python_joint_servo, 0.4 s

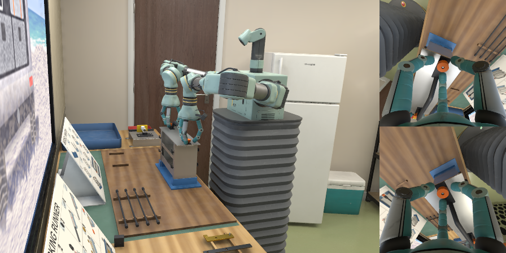R joints 102 37 -97 121 131 -103 -8, 410 -142 232, 0 0 -100, -56 83 0, 38, tips 0 -27 146, 24 13 147, -24 14 146. L joints 104 39 -99 123 129 -101 -12, 404 153 231, 0 0 -100, 59 81 0, 38, tips 0 27 147, 24 -14 147, -23 -14 147. Torso joints 452. Base. Camera 814 1435 611, -30 -93 -23, -95 30 4
right.servo_j([1.780, 0.647, -1.691, 2.119, 2.280, -1.804, -0.141])
right.gripper.move(0.038)
right.move_thumb(0.000, -0.027, 0.146)
right.move_index(0.024, 0.013, 0.147)
right.move_middle(-0.024, 0.014, 0.146)
left.servo_j([1.813, 0.682, -1.734, 2.154, 2.259, -1.758, -0.209])
left.gripper.move(0.038)
left.move_thumb(0.000, 0.027, 0.147)
left.move_index(0.024, -0.014, 0.147)
left.move_middle(-0.023, -0.014, 0.147)
torso.move(0.452)
base.move(0.000, 0.000, 0.000)

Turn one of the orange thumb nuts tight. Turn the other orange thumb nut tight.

right.servo_j([1.625, 0.647, -1.491, 2.118, 2.337, -2.023, -1.057])
right.move_thumb(0.000, -0.026, 0.146)
right.move_middle(-0.023, 0.014, 0.146)
left.servo_j([1.969, 0.650, -1.938, 2.154, 2.222, -1.548, 0.716])
left.move_middle(-0.024, -0.014, 0.147)
base.move(0.000, 0.000, 0.001)
